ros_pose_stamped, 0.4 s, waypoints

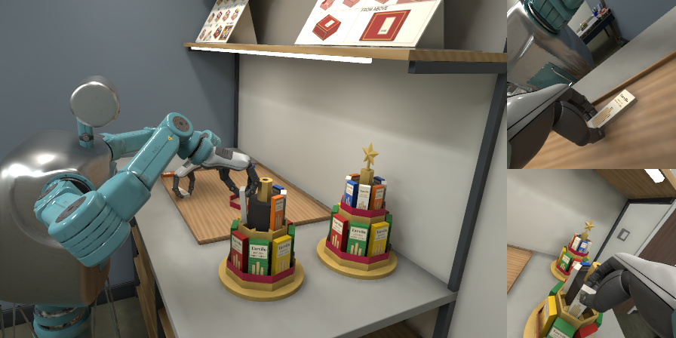R 525 -275 234, 33 20 -92, 91 -33 25, 9, tips 15 32 124, 21 57 125, 4 57 125. L 415 248 21, 0 0 -100, 91 41 0, 22, tips 15 -27 125, 21 -64 126, 4 -65 125. Base. Camera 337 -1081 568, 24 92 -32, 97 -24 3
right_pose: {position: {x: 0.5250, y: -0.2750, z: 0.2342}, orientation: {x: 0.792, y: 0.578, z: 0.194, w: 0.016}}
right_gripper: {position: 0.0095}
right_thumb: {thumb_x: 0.0152, thumb_y: 0.0323, thumb_z: 0.1242}
right_index: {index_x: 0.0213, index_y: 0.0566, index_z: 0.1249}
right_middle: {middle_x: 0.0042, middle_y: 0.0570, middle_z: 0.1248}
left_pose: {position: {x: 0.4146, y: 0.2481, z: 0.0215}, orientation: {x: -0.543, y: -0.840, z: -0.002, w: 0.002}}
left_gripper: {position: 0.0225}
left_thumb: {thumb_x: 0.0147, thumb_y: -0.0266, thumb_z: 0.1246}
left_index: {index_x: 0.0211, index_y: -0.0636, index_z: 0.1258}
left_middle: {middle_x: 0.0036, middle_y: -0.0646, middle_z: 0.1250}
base: {forward: 0.0000, left: 0.0000, turn_left: 0.000}

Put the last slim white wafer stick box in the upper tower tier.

right_pose: {position: {x: 0.5244, y: -0.2743, z: 0.2326}, orientation: {x: 0.793, y: 0.578, z: 0.194, w: 0.016}}
right_gripper: {position: 0.0000}
right_thumb: {thumb_x: 0.0163, thumb_y: 0.0373, thumb_z: 0.1232}
right_index: {index_x: 0.0214, index_y: 0.0536, index_z: 0.1239}
right_middle: {middle_x: 0.0042, middle_y: 0.0560, middle_z: 0.1248}
left_pose: {position: {x: 0.4152, y: 0.2468, z: 0.0332}, orientation: {x: -0.535, y: -0.845, z: -0.001, w: -0.002}}
left_gripper: {position: 0.0076}
left_thumb: {thumb_x: 0.0160, thumb_y: -0.0399, thumb_z: 0.1213}
left_index: {index_x: 0.0205, index_y: -0.0548, index_z: 0.1233}
left_middle: {middle_x: 0.0037, middle_y: -0.0623, middle_z: 0.1243}
base: {forward: 0.0000, left: -0.0001, turn_left: 0.000}
